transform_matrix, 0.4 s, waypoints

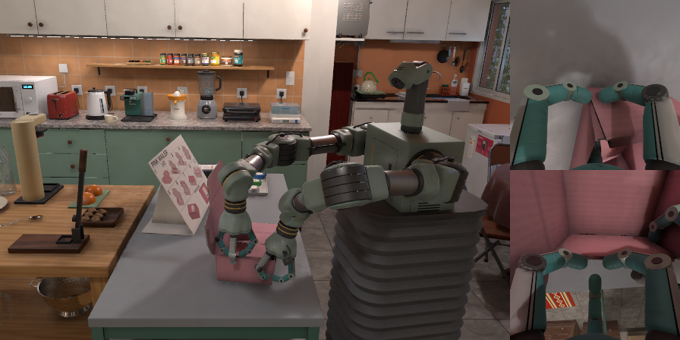R 574 100 83, 0 0 -100, -71 70 0, 24, tips 0 -19 132, 17 10 132, -18 10 132. L 477 120 19, 28 -2 -96, 86 45 24, 12, tips 0 14 129, 12 -7 129, -11 -9 127. Base. Camera 719 1150 693, -18 -93 -31, -98 18 2
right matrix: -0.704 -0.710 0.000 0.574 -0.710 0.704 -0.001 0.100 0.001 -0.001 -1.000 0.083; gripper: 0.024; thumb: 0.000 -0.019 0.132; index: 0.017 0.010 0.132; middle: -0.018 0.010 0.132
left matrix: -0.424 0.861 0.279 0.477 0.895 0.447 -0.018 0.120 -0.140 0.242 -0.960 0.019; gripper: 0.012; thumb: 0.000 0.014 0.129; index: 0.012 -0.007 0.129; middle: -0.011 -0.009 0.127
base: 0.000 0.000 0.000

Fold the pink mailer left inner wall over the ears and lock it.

right matrix: -0.703 -0.711 -0.003 0.573 -0.711 0.703 0.000 0.099 0.003 0.002 -1.000 0.067; thumb: 0.000 -0.020 0.133; index: 0.018 0.010 0.133; middle: -0.019 0.011 0.133
left matrix: -0.417 0.860 0.294 0.478 0.896 0.443 -0.022 0.120 -0.149 0.255 -0.955 0.019; gripper: 0.000; thumb: 0.000 0.009 0.125; index: 0.000 -0.011 0.125; middle: 0.003 0.003 0.110
